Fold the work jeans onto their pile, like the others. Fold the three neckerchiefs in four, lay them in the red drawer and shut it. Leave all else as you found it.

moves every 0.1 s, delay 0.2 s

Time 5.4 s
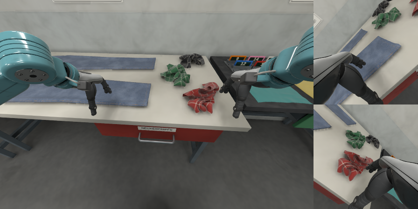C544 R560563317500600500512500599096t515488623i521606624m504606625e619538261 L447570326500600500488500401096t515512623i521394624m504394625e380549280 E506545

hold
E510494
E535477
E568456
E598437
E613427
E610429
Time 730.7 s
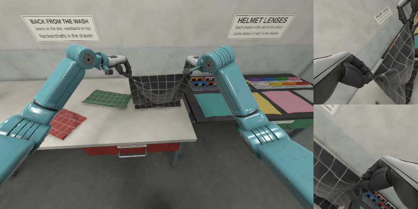C542 R537569378490592537492462592000t515541625i522548625m505548626e580578291 L462569379522593530457537418000t518455623i524446626m507456623e405568292 E500542

R500520479494501498500 L500520479495502504500
R499519479495501498500 L500519479496502504500
R500519478495500498500 L500519479496502504500
R500519478494500498500 L500520478496502504500
R500520478494500498500 L501520478495502503500
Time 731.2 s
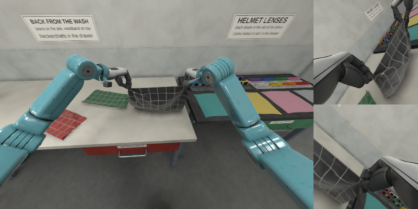C542 R537579367493596528492472596000t515541625i522548625m505548626e582584287 L462579368517596522451528417000t518455622i524446626m507456623e400573287 E500542

R500519478495500498500 L501519478495503503500
R500519478495500498500 L501518477496503504500
R500518478494501498500 L501518477496502504500
R500518477494501498500 L500518477496502503500
R500518477495500498500 L500518477496502503500
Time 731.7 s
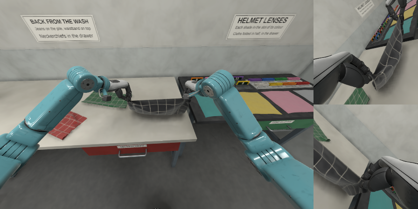C542 R537588356496598520491480598000t515541625i522548625m505548626e584588282 L462588357512598516447519418000t518455622i524446626m507456623e397576283 E500542

R500517477495500498500 L501518477495502504500
R500517477494500499500 L501518477495503504500
R500517477494500499500 L500517477496503504500
R500517477494500499500 L500517476496502503500
R500516476494500499500 L500516476495502503500
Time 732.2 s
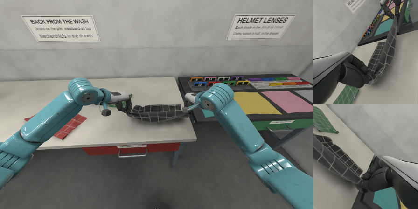C542 R537598344499599510492490599000t515542625i522548625m505548626e586593276 L462598344506600508443510419000t518454622i524446626m507456624e394579278 E500542

R500516476494500499500 L501516476495502503500
R500516476494500499500 L501516476495502504500
R500516476495500500500 L500516476495502504500
R501516476495500500500 L500516476495502503500
R501516476494500499500t504530485e506505488 L500515475496502503500
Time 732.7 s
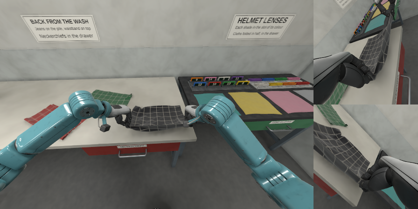C542 R537606331500600500492500600000t515542625i522548625m505548626e588598270 L462606331500600500439500421000t518454622i524446626m507456624e391582273 E500542

R500515476494500499500e505504489 L501515475496502504500
R500513477494500499500 L501514477496502504500
R500512479495500500500 L500512480496502503500
R500510483496500500500 L500509483497502502500
R500507488497500499500 L500507487497501502500
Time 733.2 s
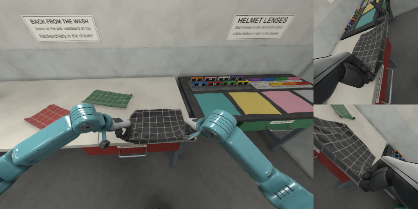C542 R537614318501600491492509599000t515542625i522549625m505548626e590601263 L462614318493600493437490423000t518454622i524446626m507456623e389584269 E500542

R500504493 L500504493
hold
hold
hold
hold
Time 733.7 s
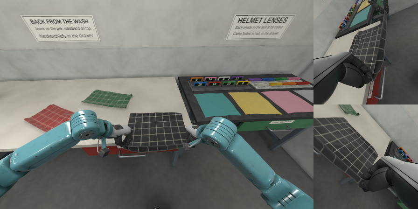C542 R537617312502599487492513599000t515542625i522549625m505548626e591602259 L462617313491599489436486425000t518455622i524446626m507456624e388585267 E500542

R501501497 L500501496
R501502492 L500502492
R501502490 L500503490
R500502490 L500503490
R500503490 L499503490
R500503490 L500502490
L500501494
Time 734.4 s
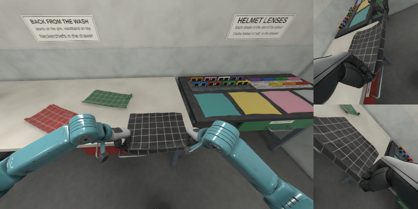C542 R537618308501599487492513599000t515542625i522549625m505548626e592603256 L462618308491599489436486425000t518455622i524446626m507456624e387585264 E500542

R501500498
hold
hold
hold
R500498506 L500499504
R501497513 L500497508
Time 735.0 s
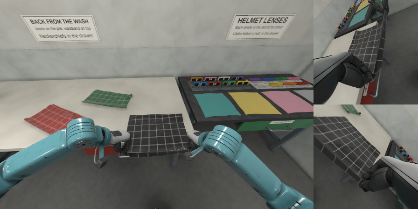C542 R537619306502599487492513599000t515542625i522549625m505548626e593604255 L462619306491599489436486425000t518455622i524446626m507456624e387585264 E500542

R501495519 L501495513500499500500
R502495522499500501500 L501495516
R501495524 L501496518500499500500
R501496524 L500496519
R501497524 L501497519500499500500e505496510
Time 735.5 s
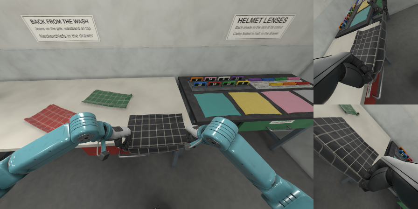C542 R537617313501599486492514599000t515542625i522549625m505548626e591602260 L462617311491599489436486424000t518455622i524446626m507456624e388585267 E500542

R501498524 L501498520500498500500
R500499524 L501500521
R500501524 L500501521501498500500
R500502524 L499502522
R499502524 L499502523500498500500
